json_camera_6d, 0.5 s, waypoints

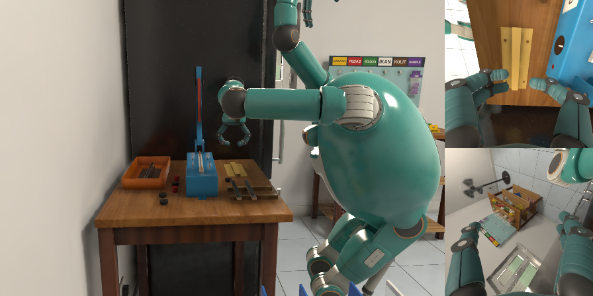R 392 -538 1329, 55 61 58, -74 67 -1, 126, tips 0 -75 146, 12 74 147, -12 74 147. L 44 -7 1336, -1 98 21, -100 1 -9, 30, tips 0 24 129, 12 -23 131, -12 -23 131. Base. Camera 381, 1 -98 -21
{"right": {"position": [0.392, -0.538, 1.329], "rotation": [0.397, 0.417, -0.818, -0.738, 0.674, -0.014], "gripper": 0.126, "thumb": [0.000, -0.075, 0.146], "index": [0.012, 0.074, 0.147], "middle": [-0.012, 0.074, 0.147]}, "left": {"position": [0.044, -0.007, 1.336], "rotation": [0.091, 0.208, -0.974, -0.996, 0.008, -0.091], "gripper": 0.030, "thumb": [0.000, 0.024, 0.129], "index": [0.012, -0.023, 0.131], "middle": [-0.012, -0.023, 0.131]}, "base": [0.000, 0.000, 0.000]}

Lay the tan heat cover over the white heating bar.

{"right": {"position": [0.392, -0.538, 1.329], "rotation": [0.396, 0.417, -0.818, -0.738, 0.674, -0.014], "gripper": 0.126, "thumb": [0.000, -0.075, 0.146], "index": [0.012, 0.074, 0.147], "middle": [-0.012, 0.074, 0.147]}, "left": {"position": [0.052, 0.062, 1.362], "rotation": [0.090, 0.214, -0.973, -0.996, 0.009, -0.090], "gripper": 0.030, "thumb": [0.000, 0.024, 0.129], "index": [0.012, -0.023, 0.131], "middle": [-0.012, -0.023, 0.130]}, "base": [0.000, 0.000, 0.000]}
